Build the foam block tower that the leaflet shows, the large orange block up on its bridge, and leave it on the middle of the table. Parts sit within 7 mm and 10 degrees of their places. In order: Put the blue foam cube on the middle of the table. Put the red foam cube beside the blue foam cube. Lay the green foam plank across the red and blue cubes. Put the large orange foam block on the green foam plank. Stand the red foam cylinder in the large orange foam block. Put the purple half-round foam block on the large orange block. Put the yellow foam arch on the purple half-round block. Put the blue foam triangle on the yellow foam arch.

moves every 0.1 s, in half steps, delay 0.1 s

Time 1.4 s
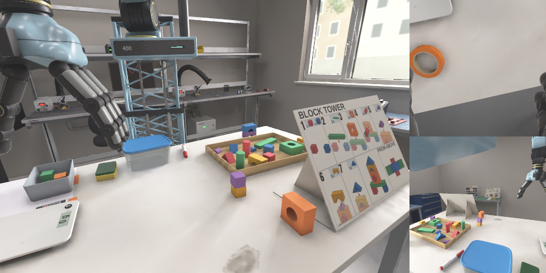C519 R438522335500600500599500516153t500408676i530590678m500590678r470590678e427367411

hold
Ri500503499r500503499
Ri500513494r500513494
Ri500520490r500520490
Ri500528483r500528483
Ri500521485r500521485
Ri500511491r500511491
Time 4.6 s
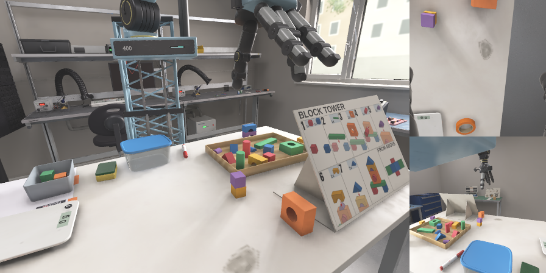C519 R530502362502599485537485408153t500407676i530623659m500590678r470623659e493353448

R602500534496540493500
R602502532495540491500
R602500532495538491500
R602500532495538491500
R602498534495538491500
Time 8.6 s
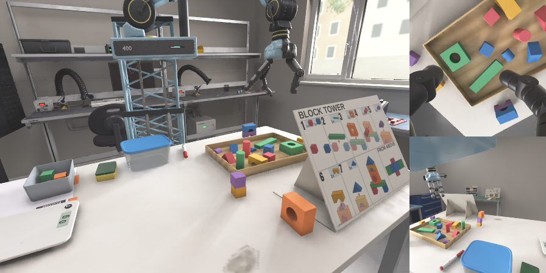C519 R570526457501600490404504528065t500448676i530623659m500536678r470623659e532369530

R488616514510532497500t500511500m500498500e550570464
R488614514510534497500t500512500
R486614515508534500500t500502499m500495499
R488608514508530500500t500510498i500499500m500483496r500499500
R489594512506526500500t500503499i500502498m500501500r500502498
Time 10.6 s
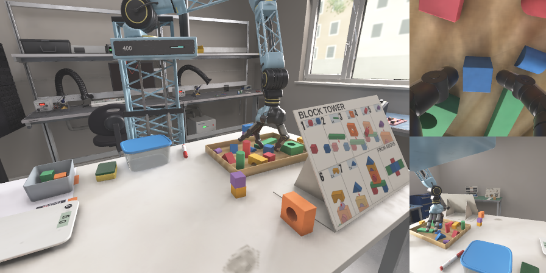C519 R566581461499600500424499564044t500465676i530623658m500532678r470623658e551409512

Rt500506500m500495500e500502494
R498500501t500505500m500495500e499500498
Rt500501500i500501499m500499500r500501499e499498498
Rt500504499i500499500m500494499r500499500e501500502
Rt500507498i500496503m500490497r500496503
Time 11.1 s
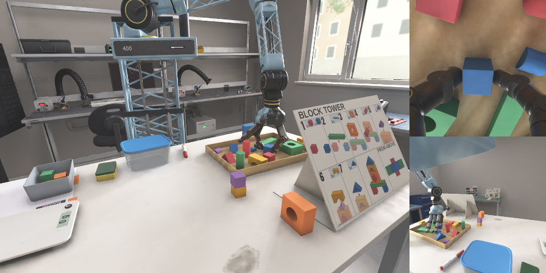C519 R566581461500600500424500565034t500470676i530623659m500527678r470623659e551409512

Rt500508497i500493506m500488496r500493506
Ri500494505r500494505
R498484499t500508498i500495504m500489497r500495504
R494460495i500495503r500495503
R485432486499498498500i500496503r500496503e482442503
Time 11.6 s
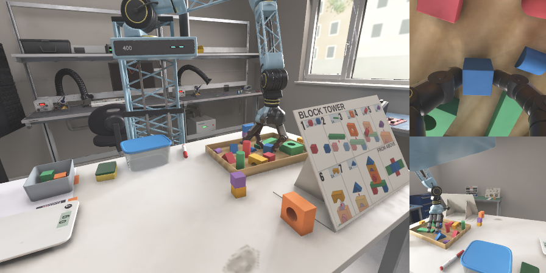C519 R566578461500600500424500564030t500472675i530610669m500525678r470611669e550406512

R469412474500496500500e475426495
R449408457500494500500e471418480
R435416445500492500500e470424463
R421438432501492502500
R415458426501492502500
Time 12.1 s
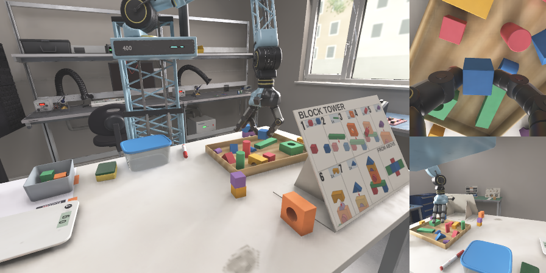C519 R555559452501600499421501561030t500472675i530609670m500525678r470609670e545390508

R409478421501492502500
R408490419500492500500i500499500r500499500e478484408
R407496420501492502500
R407500422501492502500
R407500420501492502500
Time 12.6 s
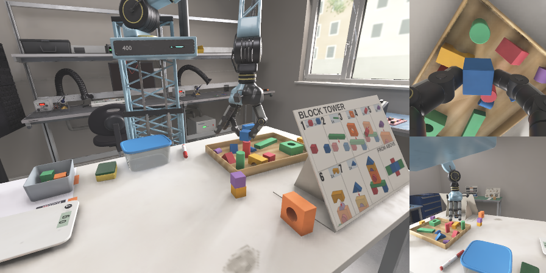C519 R532555432500600500416500555030t500472675i530603673m500525678r470604673e538383487

R406500418500494500500e468500407
R407500420500494500500e467504414
R407500422500492500500e468508416
R408498419500492500500e464506417
R406500418500492500500e463510419
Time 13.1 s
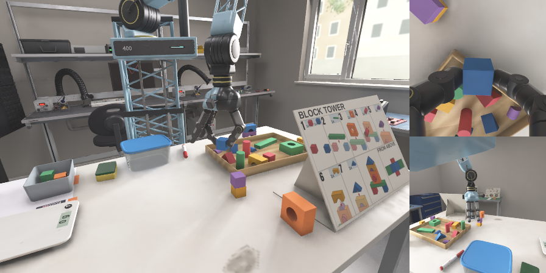C519 R509555413500600500413500549030t500472675i530602674m500525678r470602674e530383464

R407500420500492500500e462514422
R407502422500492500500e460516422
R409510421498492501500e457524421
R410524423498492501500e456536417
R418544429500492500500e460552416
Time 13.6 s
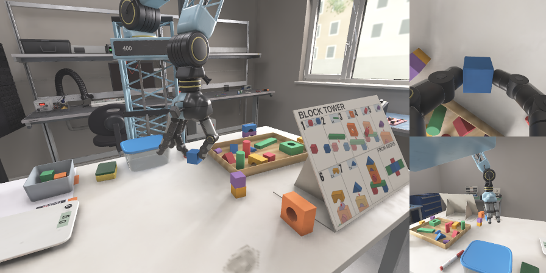C519 R484557391500600500409500542030t500472675i530602674m500525678r470602674e518389440

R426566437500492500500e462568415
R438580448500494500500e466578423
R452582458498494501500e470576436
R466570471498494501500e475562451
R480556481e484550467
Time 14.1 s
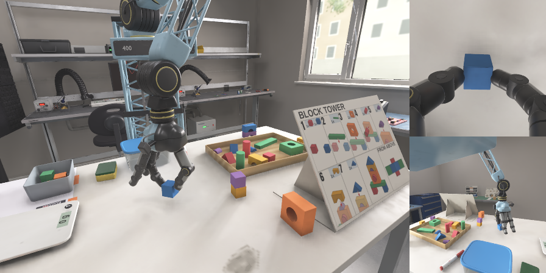C519 R469576378499600500407499536030t500472675i530602674m500525678r470602674e510407422

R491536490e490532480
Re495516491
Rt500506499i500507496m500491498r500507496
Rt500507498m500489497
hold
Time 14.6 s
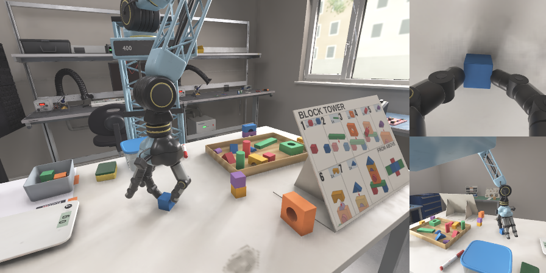C519 R468580377500600500407500536030t500472676i530603673m500525678r470603673e508411419

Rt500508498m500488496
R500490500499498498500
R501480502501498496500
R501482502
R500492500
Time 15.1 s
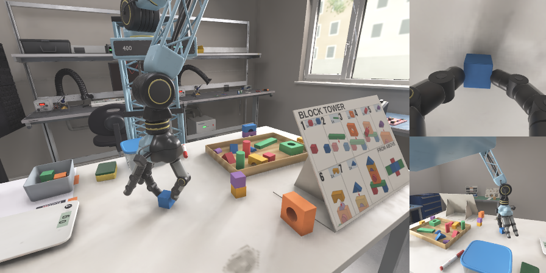C519 R468578377501600500406501535030t500472676i530607671m500525678r470607671e507409419

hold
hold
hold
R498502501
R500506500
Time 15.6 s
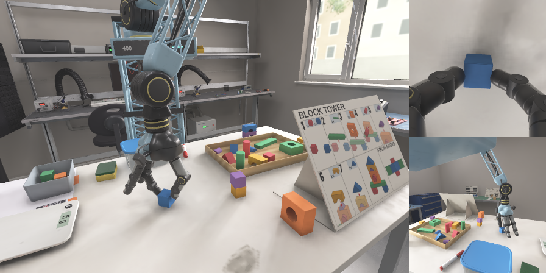C519 R468577377502600500406501535030t500472676i530607671m500525678r470607671e507408419

R500510500498500501500
R500512500
R498512501
R500512500e504514499
R502512499
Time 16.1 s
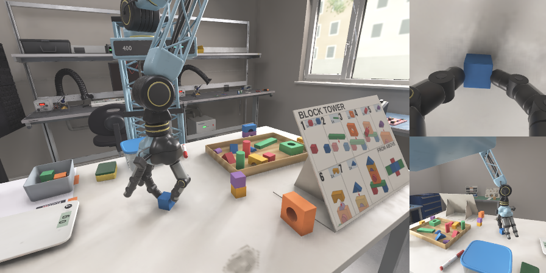C519 R468580377501600499406501535030t500472676i530607671m500525678r470607671e507410418

R500498500
R500498500
hold
hold
hold
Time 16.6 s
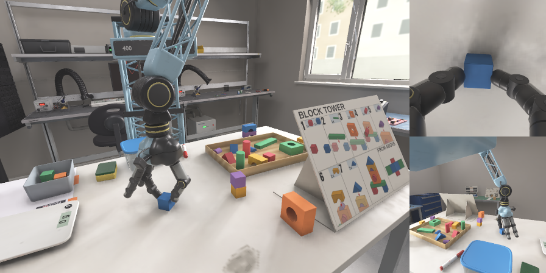C519 R468580377501600499406502535030t500472676i530607671m500526678r470607671e507410419

hold
Rt500506498i500501499m500490497r500501499
R501498502t500502499i500501500m500496499r500501500
Rt500499500m500501500
R500498500i500501499r500501499
Rt500499500m500501500
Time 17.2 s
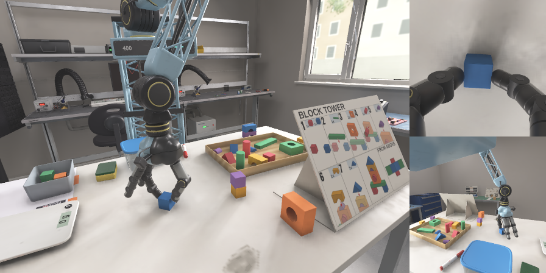C519 R468580377501600499406502535033t500471676i530606671m500527678r470606671e507410419

Rt500499500
R500500500t500497500m500502500
Rt500493500i500505497m500507500r500505497
Ri500512492m500506500r500512492
Ri500512491r500512491
Rt500498500i500507495r500507495
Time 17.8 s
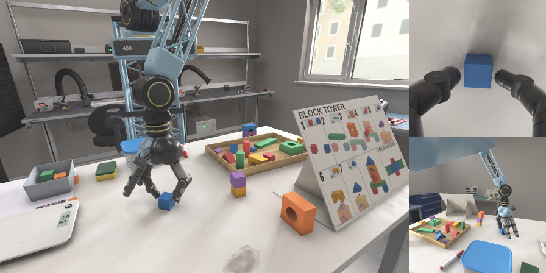C519 R468580377501600499406501535045t500465676i530614666m500533678r470614666e507410419

R503488503i500505496r500505496
R511464507i500505496r500505496
R524448516500492500500i500506494r500506494
R533450526498478499500
R543460531498464499500i500504496r500504496
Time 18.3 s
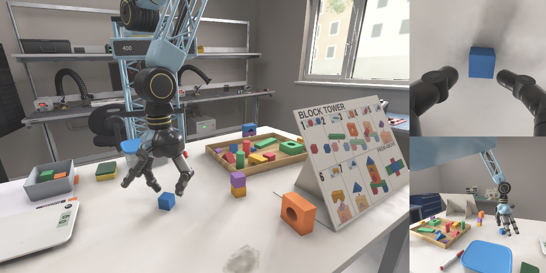C519 R471573379502600499405502531047t500464676i530621660m500534678r470621660e509402423

R545466532498460499500i500503497r500503497
R548470534498458499500i500503497r500503497e522466539
R548472534496460499500e523466541
R548474535496460499500i500503497r500503497
R550476535496460499500i500503497r500503497
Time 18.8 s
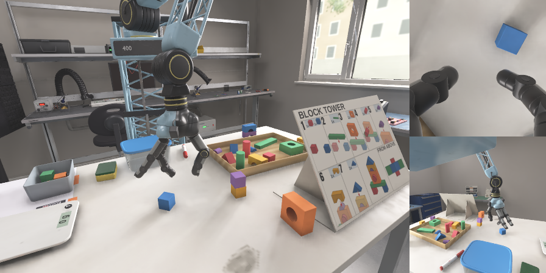C519 R481566387503600497400503500047t500464676i530618662m500534678r470618662e512394431

R548478535498458501500i500503497r500503497
R550482535498458501500
R551484537496460501500e526480544
R551486537496460499500e527484546
R551488537496460499500i500506495r500506495
